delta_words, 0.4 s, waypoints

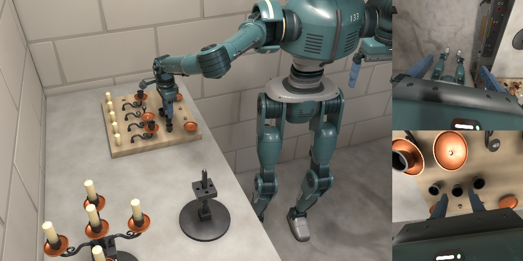R -126 834 1151, 0 100 0, -39 0 92, 48. L 477 523 849, 0 100 0, -99 0 -10, 110. Base. Camera 1780, -1 63 78, 100 2 0

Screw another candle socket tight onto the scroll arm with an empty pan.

R down 31 tipleft 1 close 8 L right 0 B500500500
